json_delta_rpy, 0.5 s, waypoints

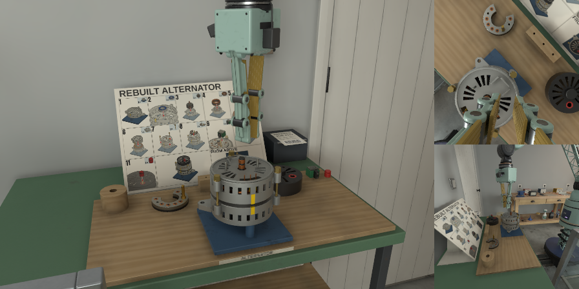R 919 249 231, -1 0 -100, 63 -77 0, 24. Camera 245 492 470, 90 -23 -36, -26 -97 -2

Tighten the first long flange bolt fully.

{"arm": {"position": {"x": 21.6, "y": 12.7, "z": -9.2}, "rotation": {"roll": 0.0, "pitch": -0.3, "yaw": 46.0}}}
